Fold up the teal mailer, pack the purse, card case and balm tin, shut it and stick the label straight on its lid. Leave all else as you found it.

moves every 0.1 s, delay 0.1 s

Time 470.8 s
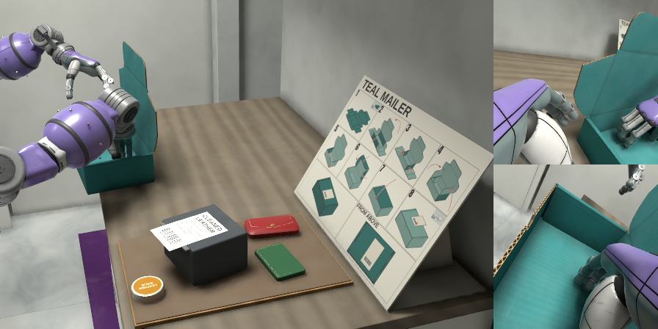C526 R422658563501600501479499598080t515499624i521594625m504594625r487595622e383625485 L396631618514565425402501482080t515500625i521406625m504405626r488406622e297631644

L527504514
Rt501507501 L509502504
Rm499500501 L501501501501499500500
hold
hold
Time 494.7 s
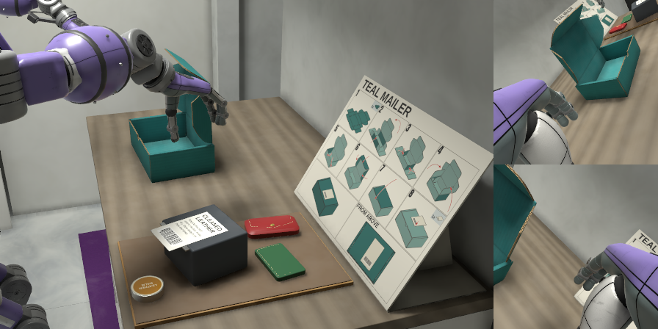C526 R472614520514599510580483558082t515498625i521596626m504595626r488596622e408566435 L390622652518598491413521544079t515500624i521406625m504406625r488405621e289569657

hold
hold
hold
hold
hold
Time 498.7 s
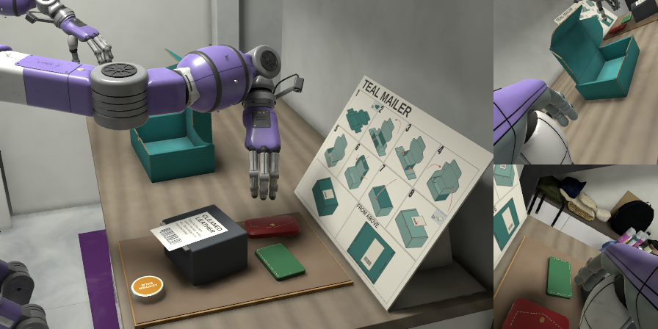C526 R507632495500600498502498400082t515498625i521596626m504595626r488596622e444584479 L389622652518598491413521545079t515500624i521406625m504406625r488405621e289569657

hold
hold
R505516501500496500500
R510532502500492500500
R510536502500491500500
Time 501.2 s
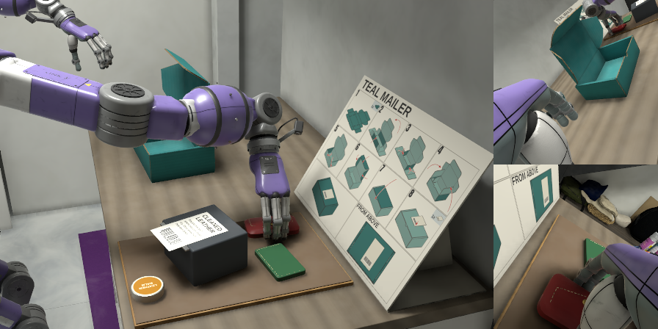C526 R512656496500600498514498401069t515506625i520590626m504590625r488590622e444595485 L389622652519598491413521545079t515500624i521406625m504406625r488405621e289569657

R501479497e501487494
R500457497e501480490
R499447500t501512498i500491499m500492500r500495500e501477491
R498449501500499500500t500511498i500490499m500490500r500490500e501478492
R497468502500497500500t499500500i501503499m500497500r500496500
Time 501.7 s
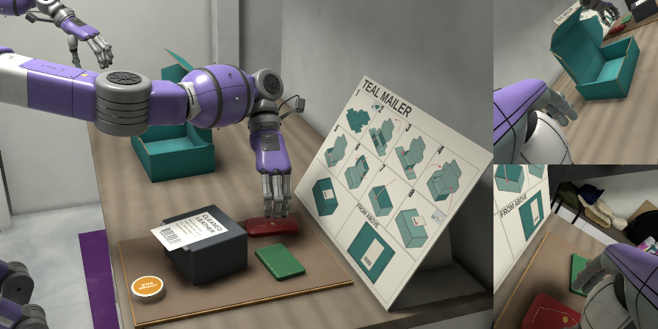C526 R512644495501600498514498401054t516518625i520586626m504589625r488590622e444587481 L389621652519598491413521545079t515500624i521406625m504406625r488405621e289569657

Rt499497501i501502500m500496500r500495500
Ri500496500m500495500r500491500
Ri500489500m500490500r500489500
R500500500i500495500m500495500r500495500
Ri500498500m500499500r500497500
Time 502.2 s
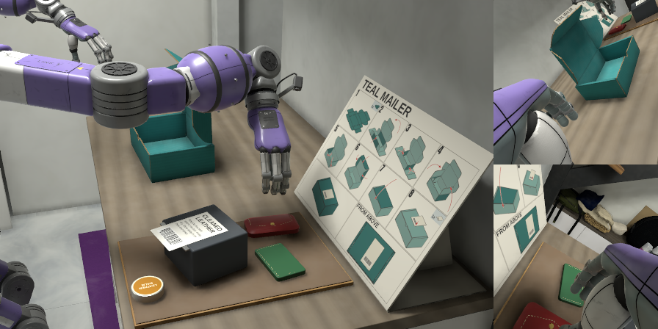C526 R511633496501600498517498401039t515522625i521576626m504576625r488575622e444584479 L389622652519598491413521545079t515500624i521406625m504406625r488405621e289569657

R500502500t500498500i500502500m499503500r500501500
R500507500500499500500t500490500i500509500m499510500r500509501
R499510500t500482500i500516500m500516500r500516501
R499511499t500481500i500516500m500516500r500516500
R499511499500499500500r500512499
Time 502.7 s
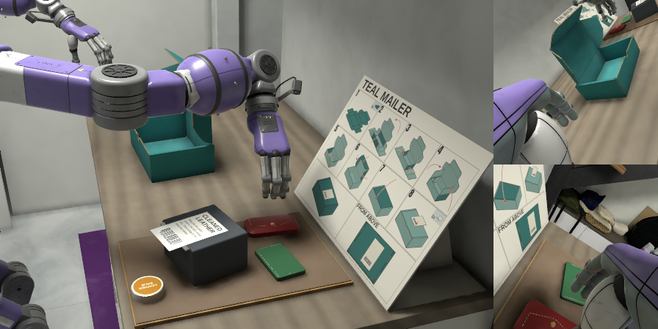C526 R511635496501600498518498402057t515512625i521584626m504584625r488582623e444585479 L389622652519598491413521545079t515500624i521406625m504406625r488405621e289569657

R499510499
R500510500500499500500
R500511500
R499512500500499500500
R499511500
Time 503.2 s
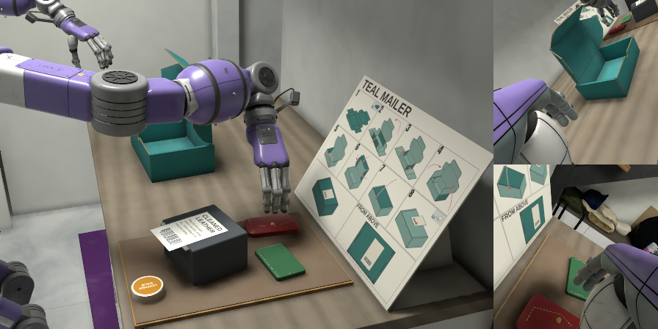C526 R511641495501600498519498402079t515499625i521593626m504594625r488594622e444587479 L389622652519598491413521545079t515500624i521406625m504406625r488405621e289569657

R499514499500499500500
R499520499
R499522500500499500500
R500519500
R500517500
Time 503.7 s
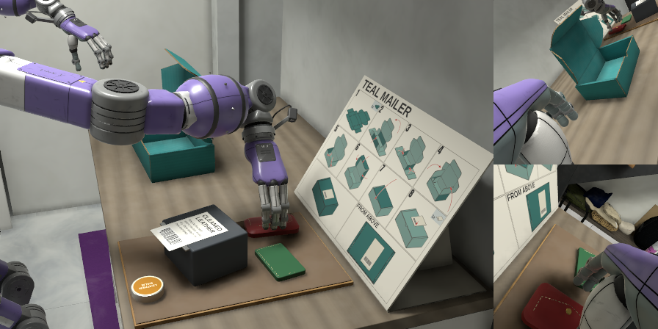C526 R510650495500600498521498402079t515499625i521593626m504594625r488594622e443591479 L389622652519598491413521545079t515500624i521406625m504406625r488405621e289569657

R500516500
R500512500
hold
R500503500i500501500
Rt500505500i500498500m500498500
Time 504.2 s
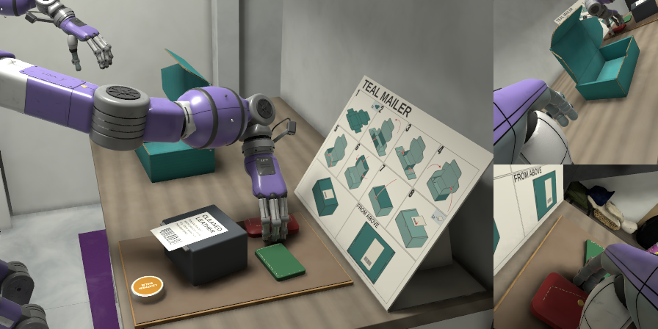C526 R510657495501600498521498402080t515499625i521594626m504594625r488594622e443594480 L389622652519598491413521545079t515500624i521406625m504406625r488405621e289569657

Rt500510501i500495501m500497501
Rt501516501i500492501m500494501r500494500
R500502500t501521500i500490500m501492500
R500502500
R500502499r500498500
hold
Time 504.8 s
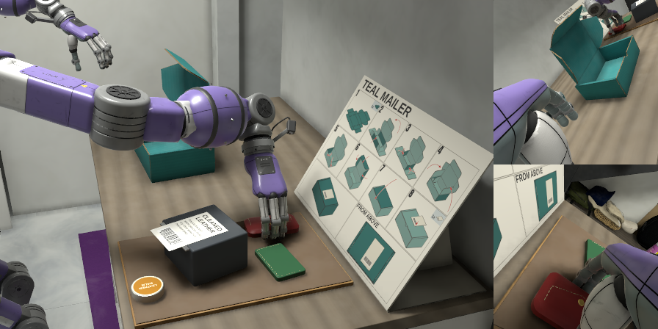C526 R510656496501600498521498402064t514508625i521586626m504586625r488588622e443594480 L389622652519598491413521544079t515500624i521406625m504406625r488405621e289569657

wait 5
R500500497
R500499498
hold
R500498497
hold
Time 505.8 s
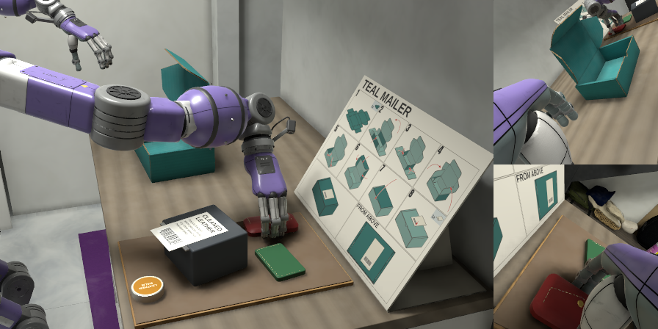C526 R510656496501600498521498402062t515509625i521585626m505586625r488588622e443594480 L389622652519598491413521545079t515500624i521406625m504406625r488405621e289569657

hold
hold
R501497497t501511499
R501496496t500505500i500502500m500501500
R501497495t500499499i500504499m499502500r500501500
R501499496t499492499i500504499
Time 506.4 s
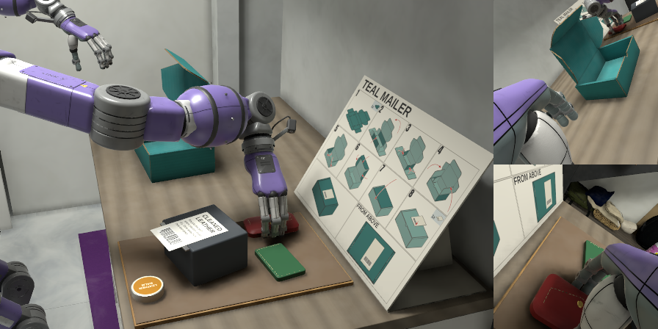C526 R510655495501600498521498402057t516513625i521585626m504586625r488588622e443594480 L389622652519598491413521545079t515500624i521406625m504406625r488405621e289569657

R501500498
Rt500496500e501496500
hold
hold
Rt500504500i500496500m500497500r500498500
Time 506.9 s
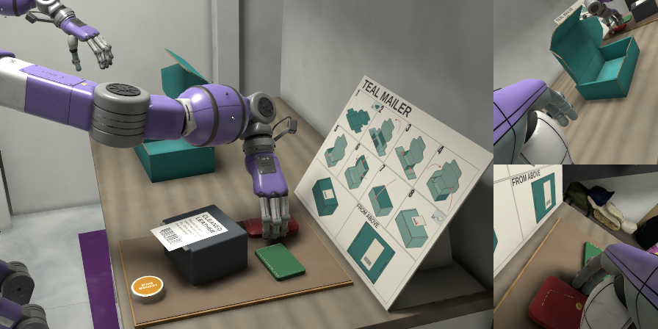C526 R510655494501600498521498402068t515505624i521588625m504588625r488588622e443593479 L389622652519598491413521545079t515500624i521406625m504406625r488405621e289569657

Rt500510500i500490500m500492500r500492500
R500501500t500512500i500487500m500488500r500488500
Rt500511500i500488500m500488500r500488500
Rt500503500i500499500m500501500r500500499
Rt501513499i499497500m501501500r500499499
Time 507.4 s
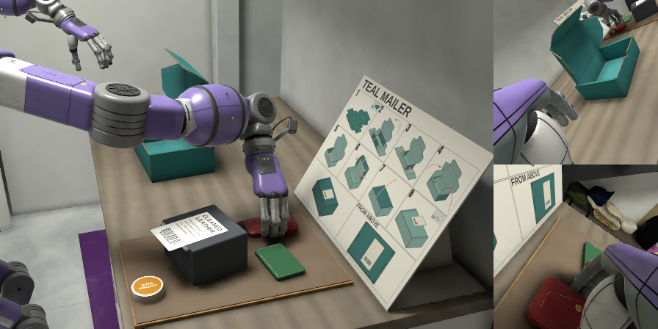C526 R510655494501600498521498402054t515510625i521579625m503579625r488579622e443593479 L389622652519598491413521545079t515500624i521406625m504406625r488405621e289569657

Rt501521497i499493499m501499499
Rt501522497i500489499m500495499r500498500
Rt501522497i500487499m500493499
Ri500486498
hold
Ri500487498
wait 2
R500488500
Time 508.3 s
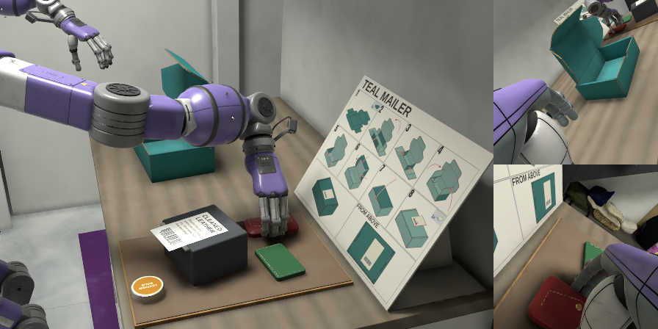C526 R510656494501600498521498402053t515512625i521580625m504580625r487580621e443593480 L389622652519598491413521545079t515500624i521406625m504406625r488405621e289569657

R500472500
R500458500
R499450500500499500500
R495454503500495501500
R490463507500490501500
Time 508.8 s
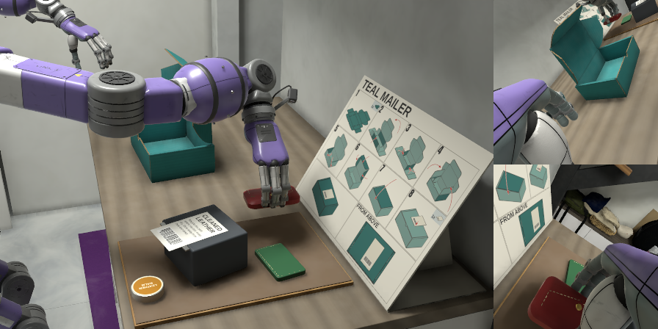C526 R510639494501600498521498402053t515512625i521580625m504580625r487580621e443587476 L389622652519598491413521545079t515500624i521406625m504406625r488405621e289569657

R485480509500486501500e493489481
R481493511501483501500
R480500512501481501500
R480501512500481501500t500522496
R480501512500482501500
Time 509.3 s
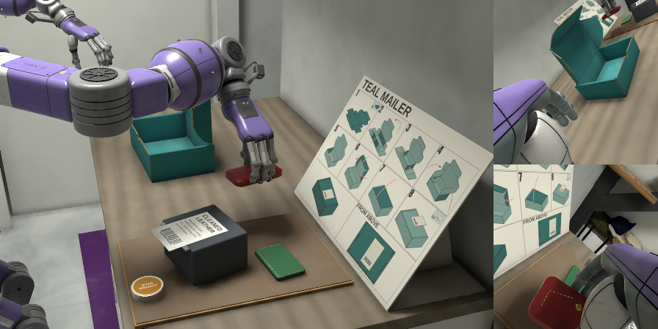C526 R501629500500600499551499414053t515512625i521580625m504580625r487580621e439582466 L389622652519598491413521545079t515500624i521406625m504406625r488405621e289569657

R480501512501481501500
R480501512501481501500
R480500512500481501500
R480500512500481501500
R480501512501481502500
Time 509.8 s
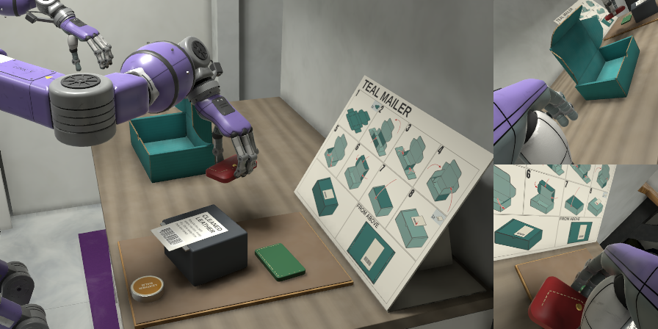C526 R490629507500600499578499438053t515513624i521580625m504581625r487580622e434582458 L389622652519598491413521545079t515500624i521406625m504406625r488405621e289569657

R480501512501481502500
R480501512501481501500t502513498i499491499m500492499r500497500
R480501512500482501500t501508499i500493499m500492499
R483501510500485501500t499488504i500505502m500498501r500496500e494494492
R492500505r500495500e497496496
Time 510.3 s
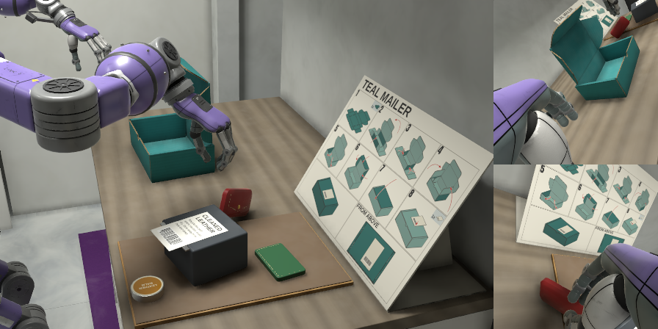C526 R479630514498600499595501469013t516538621i521563623m504569624r488576621e429582452 L389622652519598491413521545079t515500624i521406625m504406625r488405621e289569657

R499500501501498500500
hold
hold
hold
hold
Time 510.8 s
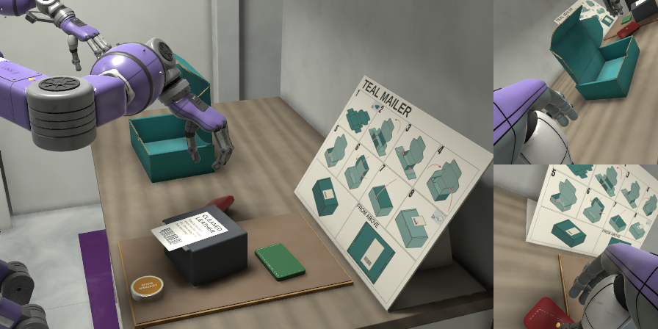C526 R478630515498600499596501473033t515523625i521571626m504571625r488572621e428581450 L389622652519598491413521545079t515500624i521406625m504406625r488405621e289569657

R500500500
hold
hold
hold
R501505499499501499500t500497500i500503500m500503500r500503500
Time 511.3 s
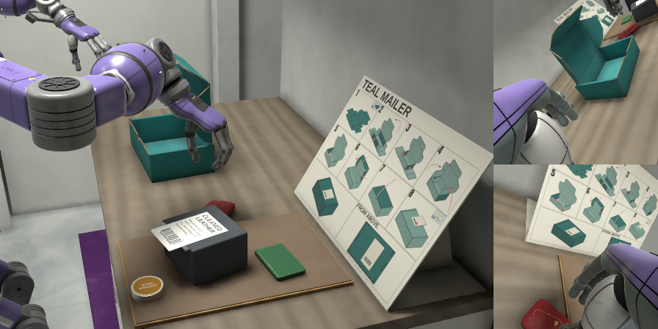C526 R478630515498600499596501473033t515523625i521571626m504571625r488572621e428581450 L389622652519598491413521545079t515500624i521406625m504406625r488405621e289569657

R502509498498502499500t500491500i500508500m500509500r500508500
R502511498498503499500t500486500i500513500m500513500r500513500
R502511498499503498500t500483500i500516500m500516500r500516500
R502512498499503498500t500486500i500514500m500513500r500514500
R502511498498503499500m500508500r500508500
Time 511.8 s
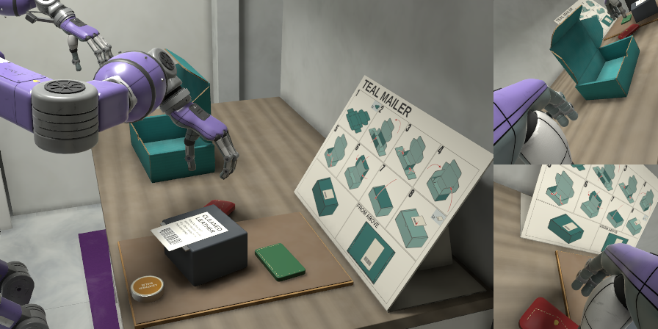C526 R479635514501600497595498468066t514506625i521587626m504587625r487588622e429582451 L389622652519598491413521545079t515500624i521406625m504406625r488405621e289569657

R502511498498503499500
R502511498498503499500
R502511498498503499500
R503511498498503498500
R503514498498504498500
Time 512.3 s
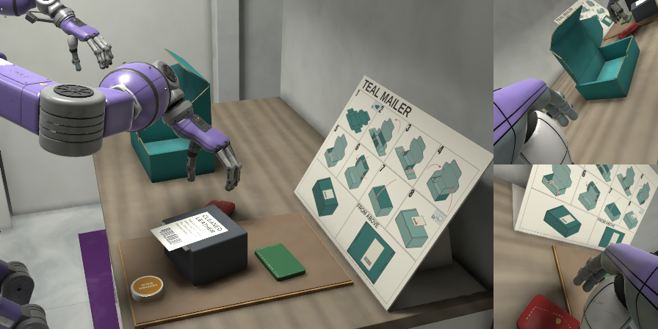C526 R480641512502600493593495463077t514501625i521593626m504593625r487593622e430585454 L389622652519598491413521545079t515500624i521406625m504406625r488405621e289569657

R503517498498504498500
R502520498498503499500
R501522499
R500521499
R499519500
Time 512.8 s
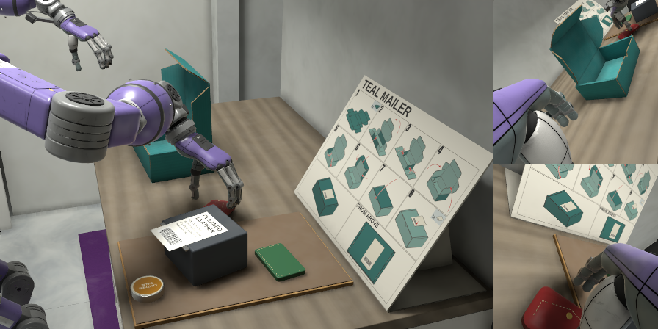C526 R481651511504599490591492459077t514501625i521593626m504593625r487593622e432589457 L389622652519598491413521545079t515500624i521406625m504406625r488405621e289569657

R500518500e502503504
R500515500
R500508500
hold
Rt501500500
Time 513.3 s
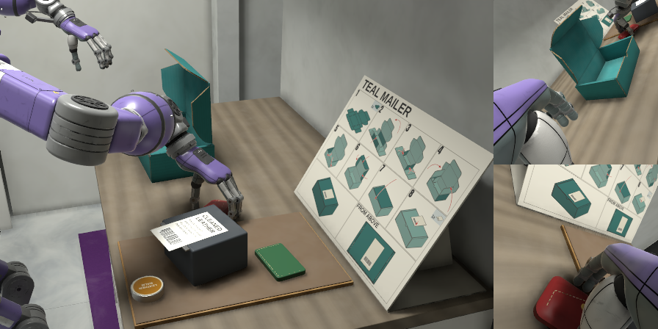C526 R481658512504599490591492459077t514501625i521593626m504593625r487593622e433591458 L389622652519598491413521545079t515500624i521406625m504406625r488405621e289569657

hold
Ri500499500m500497500r500497500
Rt501506500i500493500m500492500r500492500
Rt501510500i500490500m500488500r500488500
Rt501510500i500490500m500488500r500488500
Rt501511500i500490500m500488500r500488500
Rt501511500i500489500m500503500r500495500
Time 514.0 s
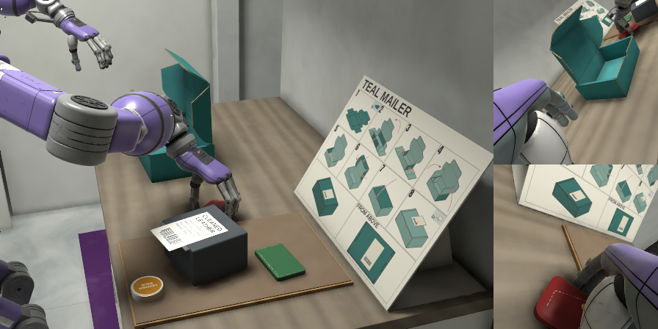C526 R481658512503599491591493459066t514503624i521585626m504583626r487583622e433591458 L389622652519598491413521545079t515500624i521406625m504406625r488405621e289569657

Rt501512500i500495500m500506500r500495500
Rt501501500m500499499r500499500
Rt502508500i500495499m500492499r500498500
Rt502516499i500490498m500490499r500497499
Rt502523499i500488498m500493499
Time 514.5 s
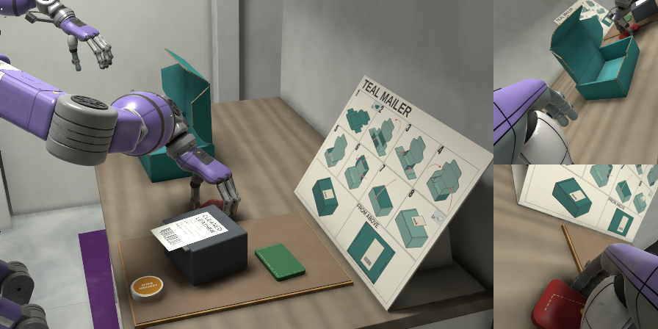C526 R481658512503599490591493459056t514506624i521576626m504577625r487575622e433591458 L389622652519598491413521545079t515500624i521406625m504406625r488405621e289569657

Rt502523498i500490498r500497499
Rt502524498i499489498m500494499
hold
hold
R501492499i500489498
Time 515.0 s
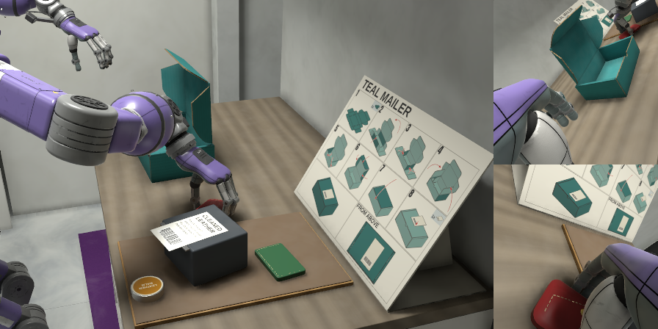C526 R481658512503599491591493459053t514506624i520574625m504574625r487574621e433591458 L389622652519598491413521545079t515500624i521406625m504406625r488405621e289569657

R501480499500501499500
R501463499502500500500
R499453499504499501500
R497448501506497502500
R494452503506494502500
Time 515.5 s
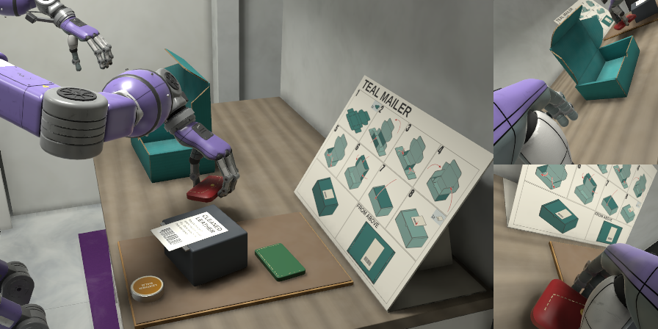C526 R481641512503600495591495459053t515507624i521575625m504575625r487574621e431586454 L389622652519598491413521545079t515500624i521406625m504406625r488405621e289569657

R489470507503489502500
R484489511501484502500
R482498513500481502500t500523498
R481500513500481502500
R481500512500482501500
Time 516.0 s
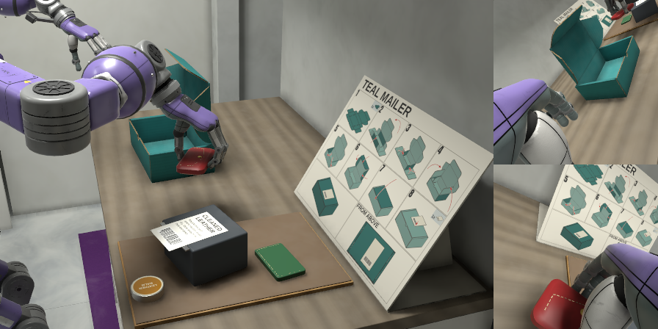C526 R473630517500600499599500485053t514507624i521575625m504575625r487574621e426582449 L389622652519598491413521545079t515500624i521406625m504406625r488405621e289569657

R481500512500481501500
R481500512500481502500
R481500513501481502500
R481500513501481501500
R480500514500482501500
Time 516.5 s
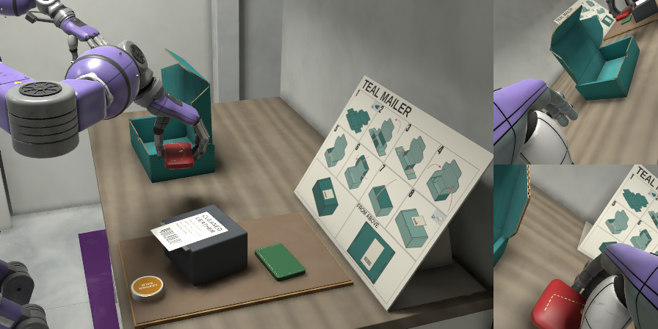C526 R462630524498600499598502521053t514507624i521575625m504575625r487574621e423581445 L389622652519598491413521545079t515500624i521406625m504406625r488405621e289569657

R478501522500483501500e506497505
R477502532500485501500
R478502541500491501500
R479503547t499523498r501498500
R481502550
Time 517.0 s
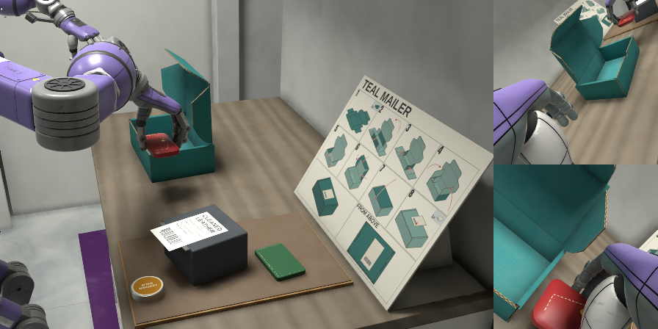C526 R452631538497600498589503545053t514507624i521575625m504575625r487574621e429582452 L389622652519598491413521545079t515500624i521406625m504406625r488405621e289569657

R483503552e531508559
R488503552e525505559
R492502552501501499500
R495503553501501498500
R497503554
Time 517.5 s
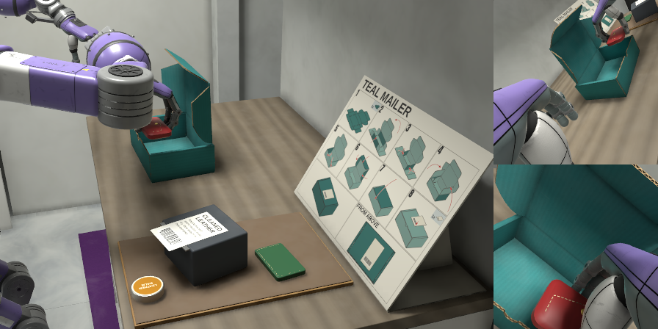C526 R444633570498600499590503544053t513507624i521575625m504575625r488575622e445586484 L389622652518598491413521545079t515500624i521406625m504406625r488405621e289569657

R499505553501500498500e502504553
R500509551502501498500e498504550
R502525535502503498500e495513533
R504542521501503498500e494522520
R503545512501502499500t502523498m501493498e493525512
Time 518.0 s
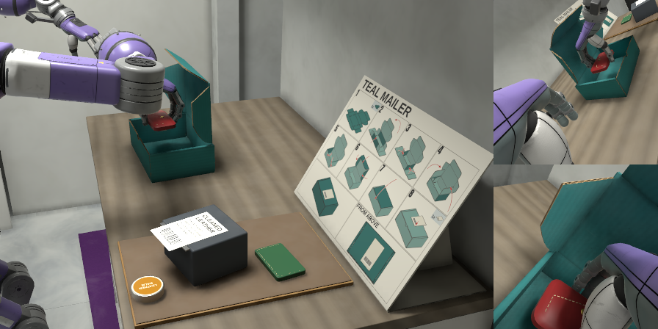C526 R444641595501600500591499541053t513507624i521575625m504575625r488575622e446590511 L389622652518598491413521545079t515500624i521406625m504406625r488405621e289569657

R500540508e493522507
R499529504e495515503
R499520500e497510500
R500510499
hold
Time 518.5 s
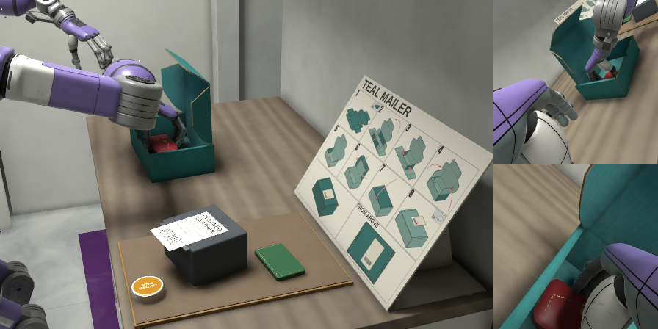C526 R445658598501600500591499540053t514507624i521575625m505575625r488575622e443600515 L389622652519598491413521545079t515500624i521406625m504406625r488405621e289569657

hold
Rt501517499i500492499m500495499r500498500
Rt500506500i500497500m500498500r500499500
Rt500499500i500501500m500501500r500501500
Rt500499500i500501500m500501500r500502500
Rt500499500i500502500m500502500r500502500
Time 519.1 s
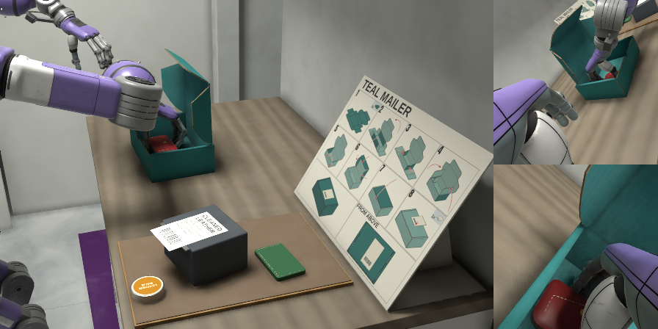C526 R445658598501600501591499540055t514505624i521575626m505575625r488575622e443601515 L389622652519598491413521545079t515500624i521406625m504406625r488405621e289569657

Rt500498500i500503500m500503500r500503500
Rt500495500i500508500m500508500r500507500
Rt501490500i500519500m500517500r500515500
Rt501487499i499523498m500521499r500516500
Rt501494500i499520498m500520499
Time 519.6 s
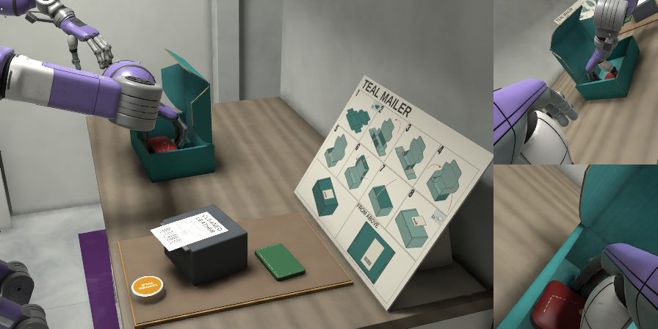C526 R445658598501600501591499540078t514496624i521590626m504588625r488588622e443601515 L389622652519598491413521545079t515500624i521406625m504406625r488405621e289569657

Rt501501500i500504499m499514498
Rt500505501i500496501m499502500
Rt500512502i500489502m500492501
Rt501525502i500484502m500487501
R500497500t502536500i500479501m500486500
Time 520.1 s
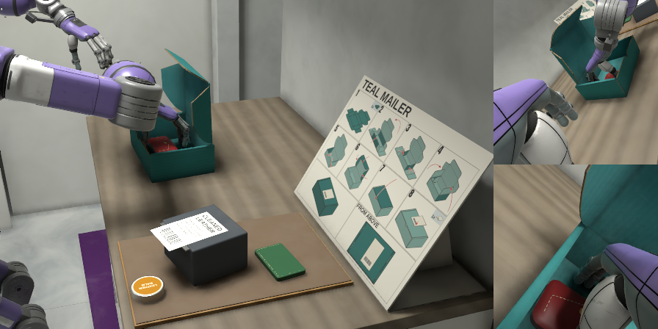C526 R445658598501600501591499540083t515498625i521593626m504598625r488595622e443601515 L389622652519598491413521545079t515500624i521406625m504406625r488405621e289569657

R499480499t502529499i500486500m500490500
R498460499500499500500t500483498i500512499m500504501
R496449497500498500500t500476497i500512499e507472498
R496452493499497501500t500476496i500512498m500507500
R499466477t500493498i500503499
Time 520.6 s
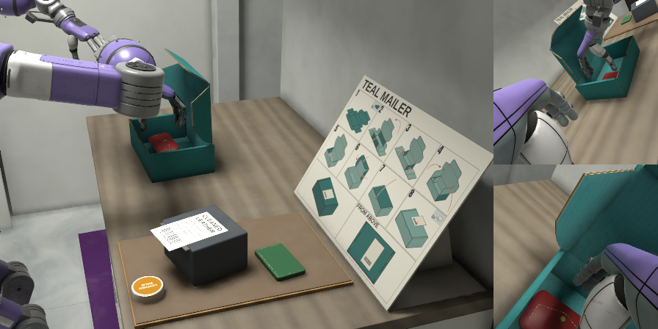C526 R443641597501600501591499542081t515499625i521595626m504594626r488595622e445593514 L389622652519598491413521545079t515500624i521406625m504406625r488405621e289569657

R502483460499499501500t500502501i500499500
R503492450499499502500e503493451
R502496450t500503501e500493449
R503497449499500502500i500499500e495495447
R504498450e490496446
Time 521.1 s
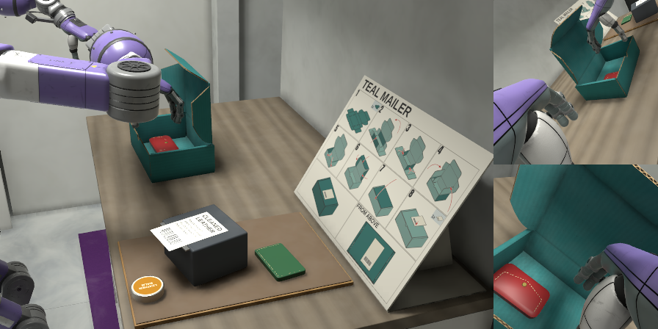C526 R443633574499600500590501544083t515498625i521596625m504595625r488595622e447587494 L389622652519598490413521545079t515500624i521406625m504406625r488405621e289569657

R507498449499499501500e485492442
R510498450499499501500
R514497452
R518497452
R520497453
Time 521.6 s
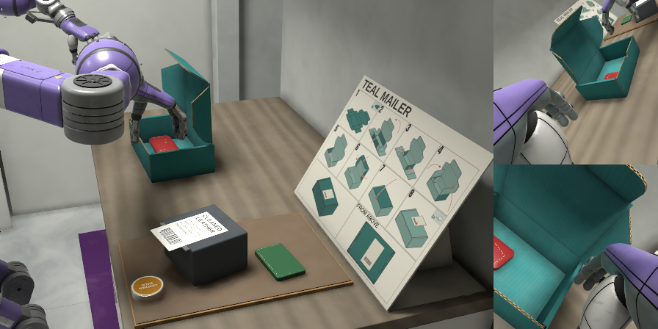C526 R449631546497600499589503545082t515498625i521595625m504595625r488595622e437584462 L389622652519598490413521545079t515500624i521406625m504406625r488405621e289569657

R521498454
R525498456
R530498458500501500500
R533498460
R535499462500501499500
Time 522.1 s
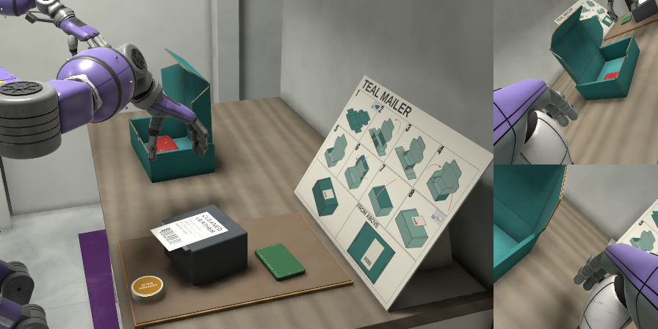C526 R462630522497600499589503544082t515498625i521595625m504595625r488595622e418579441 L389622652519598491413521545079t515500624i521406625m504406625r488405621e289569657

R535499463
R535499463501501499500
R535499462501502498500
R534499463
R535499463
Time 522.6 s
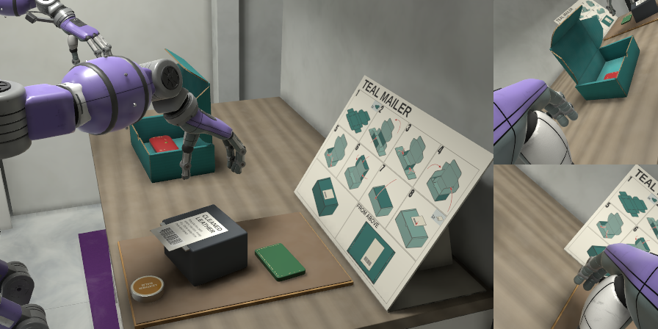C526 R481630501499600500590501543082t515498625i521595625m504595625r488595622e409577435 L389622652519598491413521545079t515500624i521406625m504406625r488405621e289569657

R536499463500501499500
R535499464
R535499463500501498500
R535499463
R534500464500501499500
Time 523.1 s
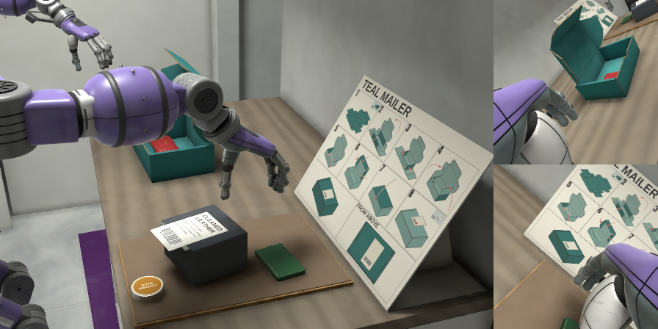C526 R500629480500600500591500541082t515498625i521595625m504595625r488595622e411577436 L389622652519598491413521545079t515500624i521406625m504406625r488405621e289569657

R529508468500501499500
R524516474
R514513486
R505505495499501499500
hold
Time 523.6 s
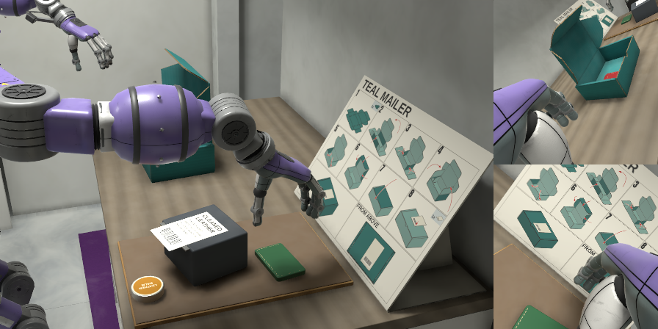C526 R513634466501600501591499541082t515498625i521595625m504595625r488595622e418580441 L389622652519598491413521545079t515500624i521406625m504406625r488405621e289569657

hold
R500517500
R501533500
R501536501
R501533500
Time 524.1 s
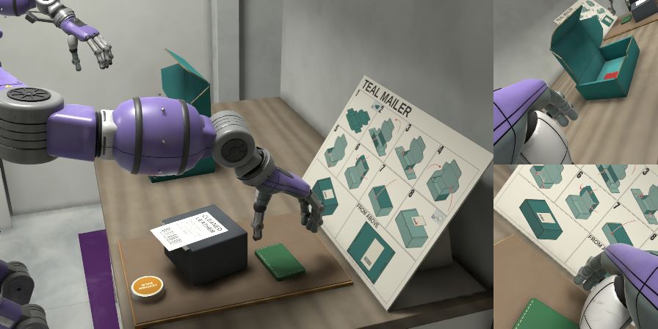C526 R513643466501600500592499540082t515498625i521595625m504596625r488595622e419582441 L389622652519598491413521545079t515500624i521406625m504406625r488405621e289569657

R500526500
R500520500
R500518500
R500516500
R500509500
